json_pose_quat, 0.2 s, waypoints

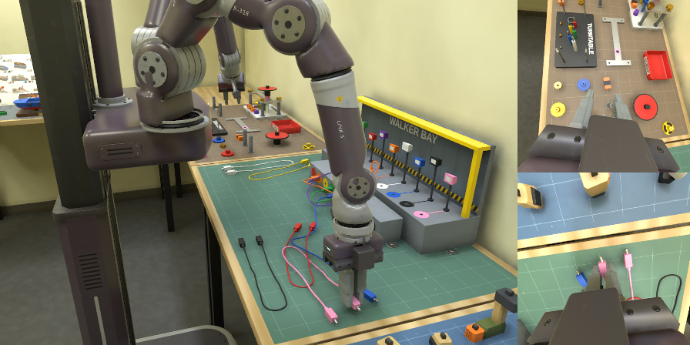R 335 -436 29, 1 -11 -99, -100 -4 0, 12. L 346 558 187, 16 60 -78, 97 -23 3, 36. Base. Camera -2 -980 531, 26 89 -38, 96 -28 -1
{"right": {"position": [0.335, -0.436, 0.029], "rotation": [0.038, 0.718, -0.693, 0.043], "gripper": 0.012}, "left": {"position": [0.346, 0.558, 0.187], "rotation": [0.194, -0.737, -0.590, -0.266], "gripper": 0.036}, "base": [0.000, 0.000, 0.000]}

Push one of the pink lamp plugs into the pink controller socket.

{"right": {"position": [0.334, -0.409, 0.066], "rotation": [0.032, 0.758, -0.651, 0.027], "gripper": 0.000}, "left": {"rotation": [0.194, -0.737, -0.591, -0.266]}}
